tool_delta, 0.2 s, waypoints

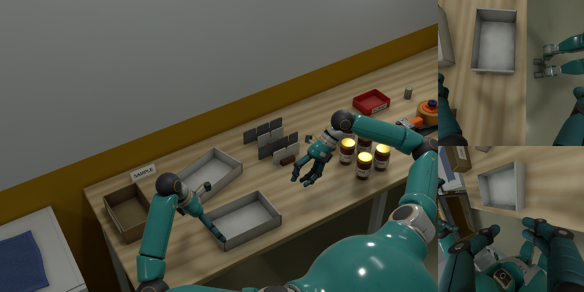R 191 1268 1283, -57 76 -30, 67 65 36, 36, tips 0 -27 145, 12 26 146, -12 26 146. L -105 1272 1127, 42 88 22, 48 -1 -88, 126, tips 0 102 126, 12 -103 128, -12 -102 129. Camera 1444, -4 65 76, 100 6 0

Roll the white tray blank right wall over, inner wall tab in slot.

done
